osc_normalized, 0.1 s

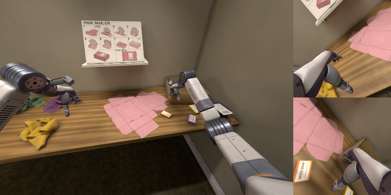R 712 -335 935, -5 -13 -99, 98 17 -7, 92, tips 15 -12 123, 21 106 124, 5 83 128, -9 84 125, -28 104 102. L 570 284 1037, 1 0 -100, -100 0 -1, 96, tips 15 12 123, 21 -106 124, 4 -106 125, -13 -107 122, -28 -104 102. Base. Camera 122 -13 1339, 83 -15 -54, -17 -98 0

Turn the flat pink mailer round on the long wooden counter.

[0.003, 0.001, 0.003, 0.003, 0.006, -0.001, -1.00, 0.000, 0.000, 0.000, 0.000, 0.000, 0.000, 0.000, 0.014, -0.013, -0.005, 0.012, -0.004, 0.000, 0.000, 0.000, 0.023, -0.003, -0.010, -0.002, 0.008, 0.000, -1.00, 0.000, 0.000, 0.000, 0.000, 0.000, 0.000, 0.000, 0.000, 0.000, 0.000, 0.000, 0.000, 0.000, 0.000, 0.000, 0.000, 0.000, 0.000]
